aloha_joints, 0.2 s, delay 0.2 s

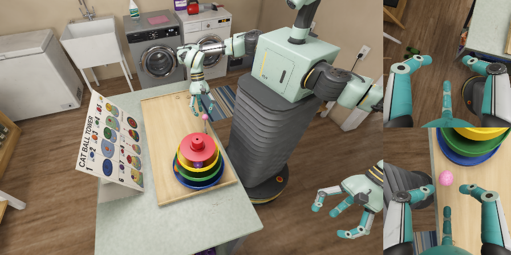R joints 74 40 -62 123 -125 103 -86, 432 -82 137, 11 42 -90, 70 -67 -23, 56, tips 0 -36 146, 31 18 146, -31 18 146. L joints 86 106 -76 125 -118 78 -59, 373 521 179, 57 2 -82, 45 -85 28, 69, tips 0 43 146, 37 -21 146, -37 -21 146. Torso joints 355. Camera 770 490 759, -29 -60 -74, -87 48 -5
[1.510, 1.853, -1.324, 2.174, -2.064, 1.362, -1.029, 0.49, 0.000, 0.043, 0.146, 0.037, -0.021, 0.146, -0.037, -0.021, 0.146, 1.297, 0.702, -1.087, 2.152, -2.179, 1.797, -1.502, 0.39, 0.000, -0.036, 0.146, 0.031, 0.018, 0.146, -0.031, 0.018, 0.146, 0.355]

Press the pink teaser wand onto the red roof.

[1.509, 1.852, -1.325, 2.174, -2.064, 1.361, -1.029, 0.49, 0.000, 0.043, 0.146, 0.037, -0.021, 0.146, -0.037, -0.022, 0.146, 1.199, 0.724, -1.112, 2.141, -2.212, 1.720, -1.607, 0.40, 0.000, -0.037, 0.146, 0.032, 0.018, 0.146, -0.031, 0.018, 0.146, 0.355]
